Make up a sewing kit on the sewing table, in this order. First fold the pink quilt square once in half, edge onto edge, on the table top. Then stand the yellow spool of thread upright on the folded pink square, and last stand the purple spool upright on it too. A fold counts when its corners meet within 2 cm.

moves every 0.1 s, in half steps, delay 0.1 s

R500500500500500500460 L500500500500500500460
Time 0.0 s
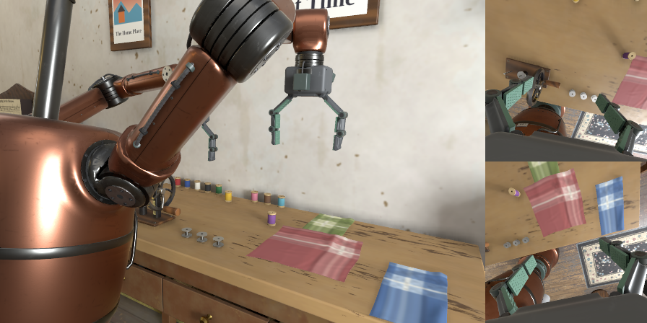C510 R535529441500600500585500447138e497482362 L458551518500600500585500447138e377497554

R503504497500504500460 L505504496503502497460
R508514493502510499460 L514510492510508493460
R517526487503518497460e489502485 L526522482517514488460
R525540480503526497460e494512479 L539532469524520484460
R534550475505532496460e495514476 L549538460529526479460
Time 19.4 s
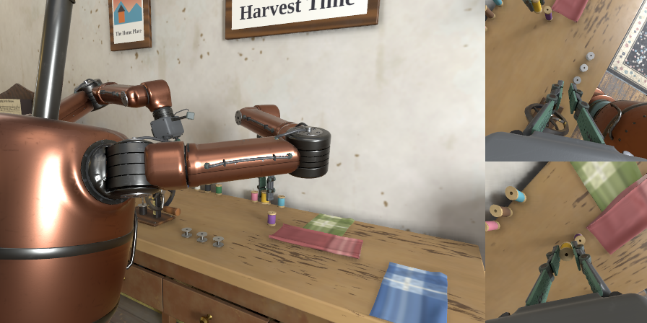C510 R520581523503600503556501417029e536530432 L452561504532594490471500404016e357500562

R591510406
R591514406
R591520406
R589524406498502499500
R582532412
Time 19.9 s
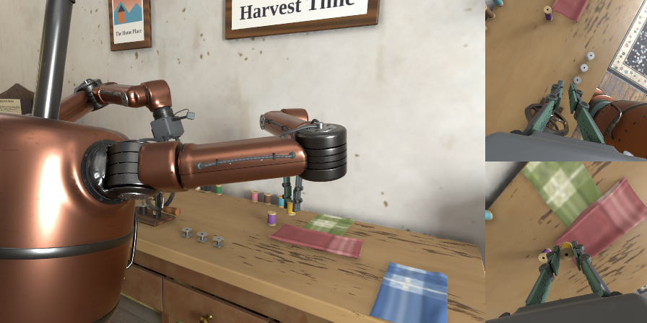C510 R540583503503600503555501417029e537527410 L452561504532594490471500404016e357500562

R574536421
R560536436
R546534451
R527536471
R511536486
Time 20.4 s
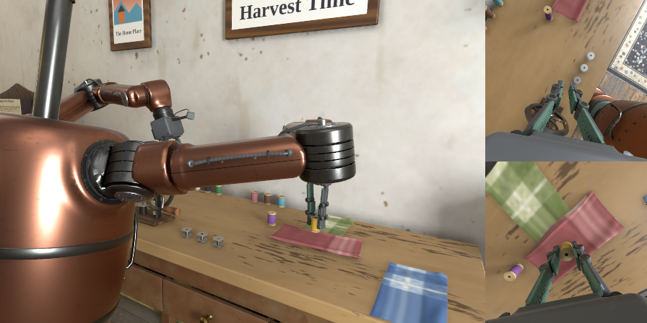C510 R557591485503600502555500416029e535525396 L452561504532594490471500404016e357500562

R501532496
R498522501500500500500
R498512501
R500506500501500502523
hold
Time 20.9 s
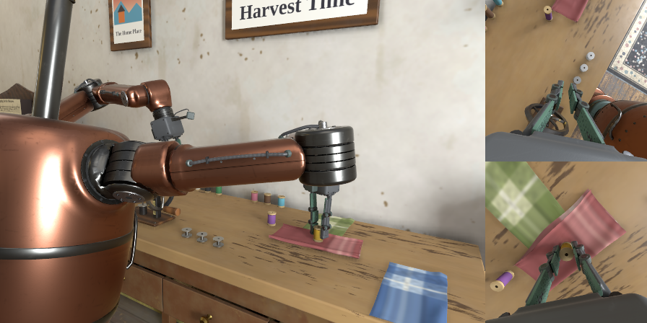C510 R558597483503600502555500416029e535527395 L452560504532594491471500404016e358500562

hold
hold
hold
hold
hold
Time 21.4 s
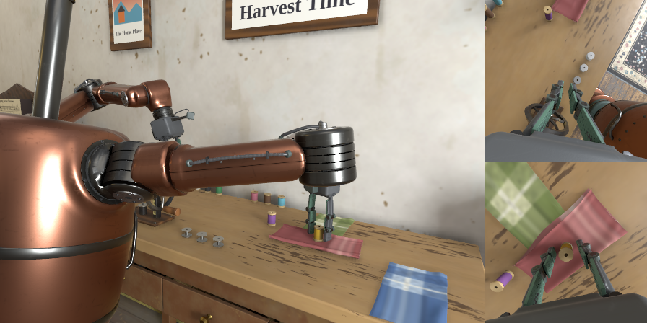C510 R558598483502600502555500416052e535527395 L452560504532594491471500404016e358500562

hold
R498474501
R498448501
R491420505
R479412513499502498500
R451432538501504498500
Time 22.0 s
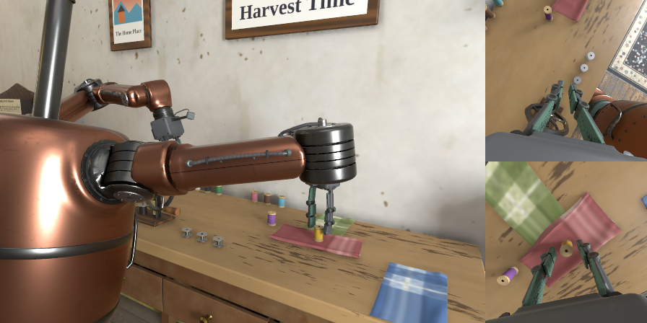C510 R558591483503600502555500416052e535525395 L452561504532594491471500404016e358500562

R425462562
R407490580500504500500
R401500588500504500500
R402506590500504500500
R404508590499504502500e504522595
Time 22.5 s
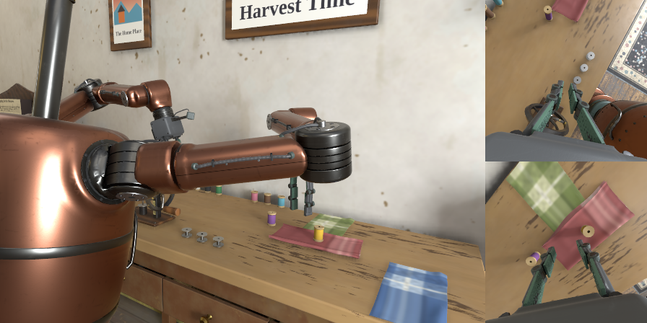C510 R543583496504600502552500415052e537527405 L452561504532594491471500404016e358500562

R414510582499506502500e499522594
R429510569499506504500e496518583
R449510551499504504500e495514560
R467508535499504504500e496512541
R483504520e497506524
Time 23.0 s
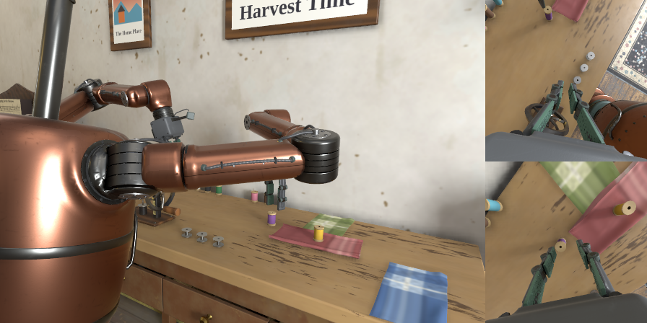C510 R527585513502600501549500413052e537532424 L452561504532594491471500404016e358500562

R492502509
hold
hold
hold
hold
R499512498
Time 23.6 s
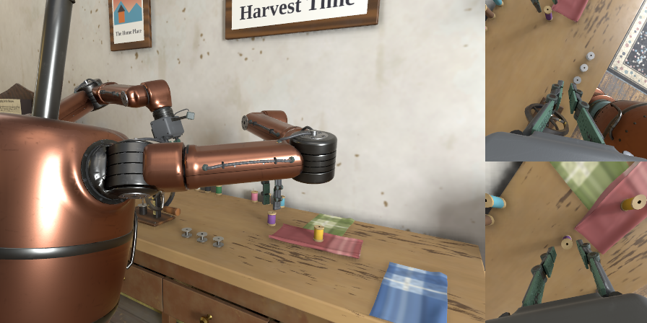C510 R524585515501600501548500412052e537532427 L452561504532594491471500404016e358500562

R499528498
R499546498
R500554500
R500550500
R500540500500500500467
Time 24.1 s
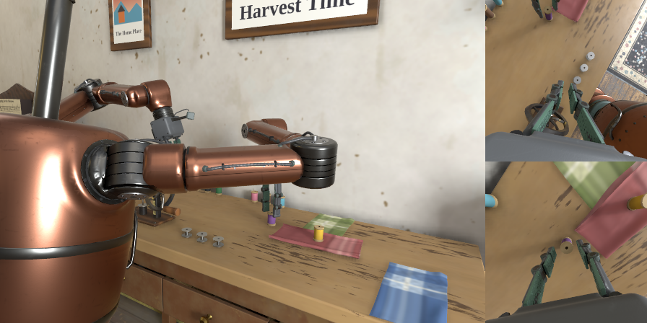C510 R524593515501600500548500412052e537535427 L452561504532594490471500404016e358500562

R499526498
R499516498
hold
hold
hold
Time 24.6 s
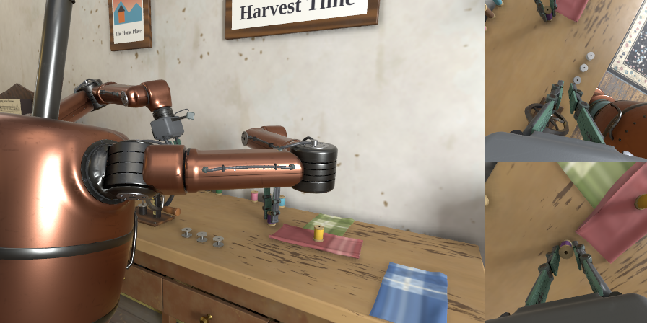C510 R524598515501600500548500412029e537538426 L452560504532594491471500404016e358500562

R500498500
R500492500
R500480500
R500458500
R500440500
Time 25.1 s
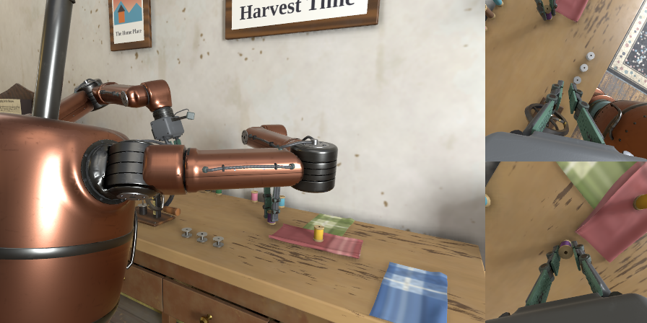C510 R525597515501600500548500412028e537537426 L452561504532594490471500404016e358500562

R500442500
R500456500
R499476498
hold
hold
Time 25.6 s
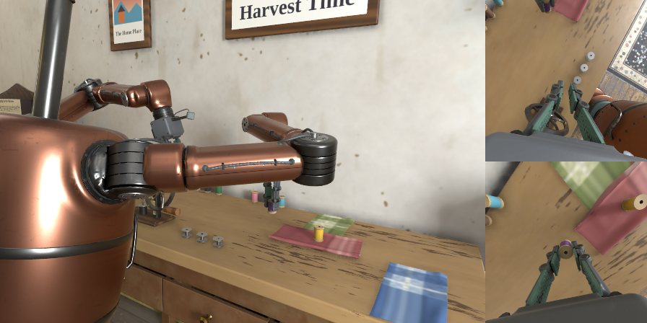C510 R525587515501600501548500412028e537534427 L452561504532594491471500404016e358500562

hold
hold
R511500482
R526500461
R547500434
R560502415500502500500
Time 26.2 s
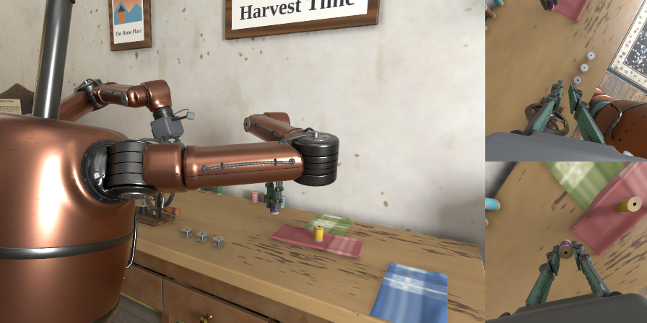C510 R527587511501600500548500412028e537533424 L452561504532594490471500404016e358500562

R567510411
R564520416e496472411
R551528434500502500500e495482428
R536534452e495490449
R520538471
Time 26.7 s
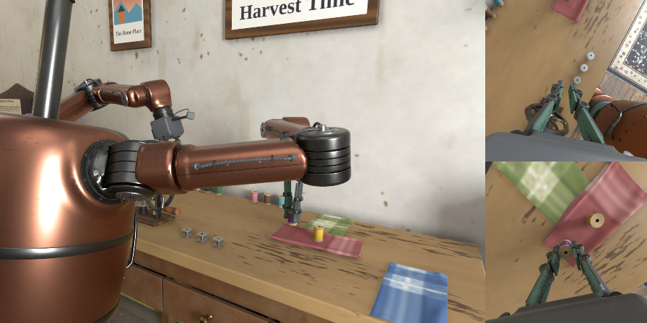C510 R540590494501600501547500412028e537528405 L452561504532594490471500404016e357500562

R511538486
R501530498
R498524501
hold
R500506500500500500524
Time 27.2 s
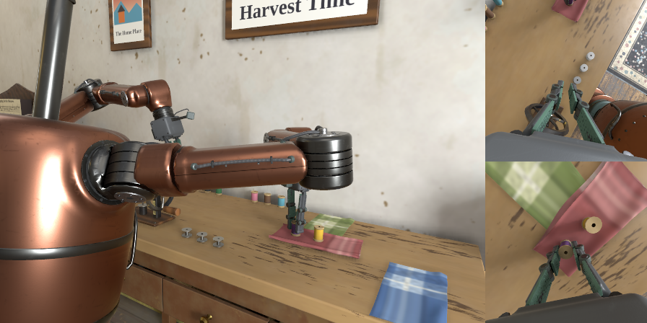C510 R542597492501600501547500412028e537530402 L452561504532594490471500404016e358500562

hold
R500502500
hold
hold
hold
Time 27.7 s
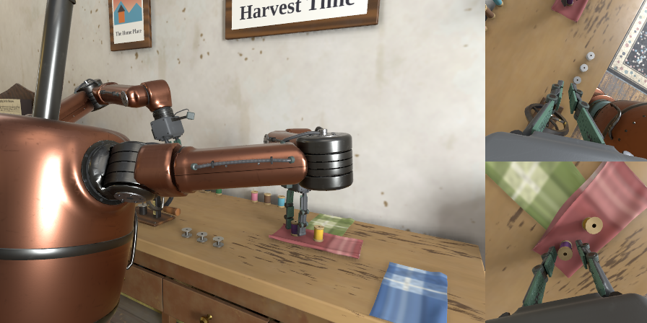C510 R542598492501600501547500412052e537530402 L452561504532594491471500404016e358500562

hold
hold
R498476499
R498450499
R500422500
R498406499
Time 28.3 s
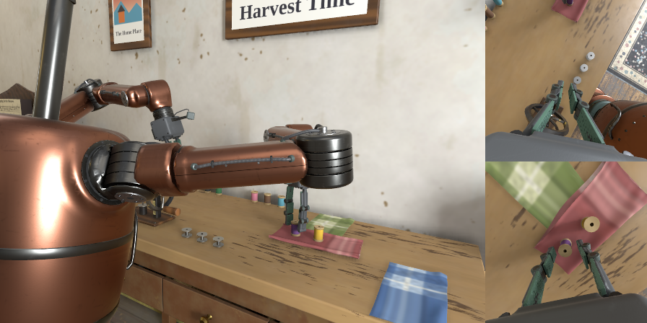C510 R541593492501600501547500412052e537529402 L452561504532594490471500404016e358500562

R486400488
R470400476
R458416465
R458436465
R469466474
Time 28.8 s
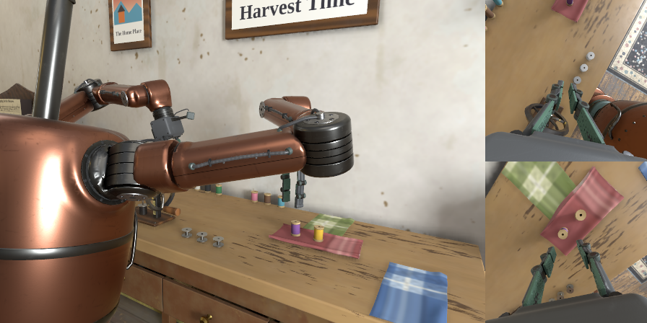C510 R538574489501600501547500412052e535522399 L452561504532594490471500404016e358500562

hold
R494496495
hold
hold
hold
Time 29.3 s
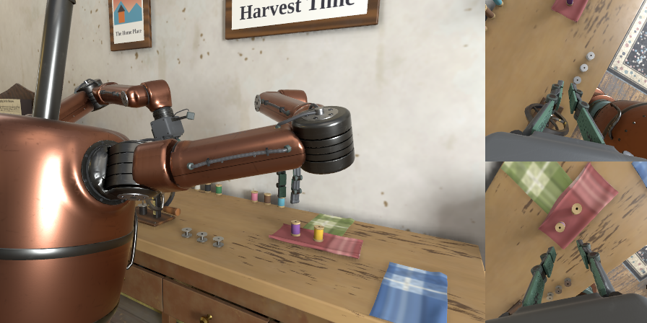C510 R534570485501600501547500412052e535520397 L452561504532594490471500404016e358500562

hold
hold
hold
hold
hold
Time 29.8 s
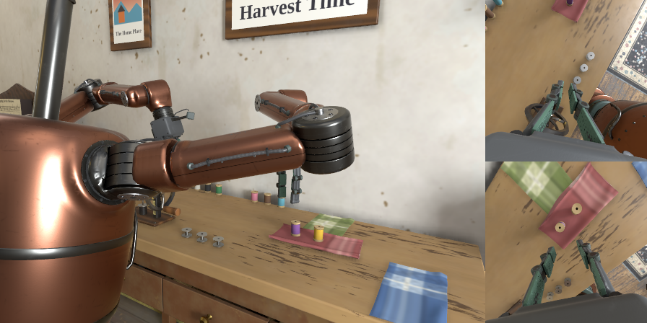C510 R534570485501600501547500412052e535520397 L452561504532594491471500404016e358500562

done
